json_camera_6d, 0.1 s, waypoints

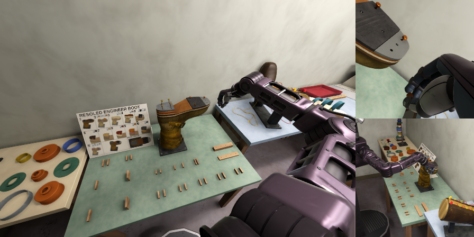R 232 -70 625, -2 72 70, -26 -68 69, 3, tips 13 31 104, 19 48 105, 5 46 105, -8 35 49, -18 35 45. Base. Camera 683, 0 -76 -65
{"arm": {"position": [0.232, -0.070, 0.625], "rotation": [-0.965, 0.170, -0.198, -0.261, -0.675, 0.690], "gripper": 0.003, "thumb": [0.013, 0.031, 0.104], "index": [0.019, 0.048, 0.105], "middle": [0.005, 0.046, 0.105], "ring": [-0.008, 0.035, 0.049], "little": [-0.018, 0.035, 0.045]}, "base": [0.000, 0.000, 0.000]}

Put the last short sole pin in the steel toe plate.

{"arm": {"position": [0.177, -0.116, 0.618], "rotation": [-0.967, 0.167, -0.194, -0.256, -0.681, 0.687], "gripper": 0.001, "thumb": [0.013, 0.036, 0.102], "index": [0.020, 0.046, 0.104], "middle": [0.005, 0.042, 0.103], "ring": [-0.008, 0.035, 0.048], "little": [-0.017, 0.035, 0.044]}, "base": [0.000, 0.000, 0.000]}
